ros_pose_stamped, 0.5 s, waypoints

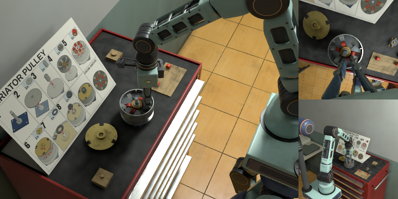R 460 109 79, 0 0 -100, 52 -85 0, 17. Base. Camera 89 809 1085, 29 -55 -78, -89 -46 0
pose: {position: {x: 0.4604, y: 0.1088, z: 0.0788}, orientation: {x: -0.963, y: -0.269, z: -0.001, w: 0.001}}
gripper: {position: 0.0169}
base: {forward: 0.0000, left: 0.0000, turn_left: 0.000}

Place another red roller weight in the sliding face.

pose: {position: {x: 0.4613, y: 0.1048, z: 0.1044}, orientation: {x: -0.968, y: -0.250, z: -0.001, w: 0.001}}
base: {forward: -0.0001, left: 0.0002, turn_left: 0.000}
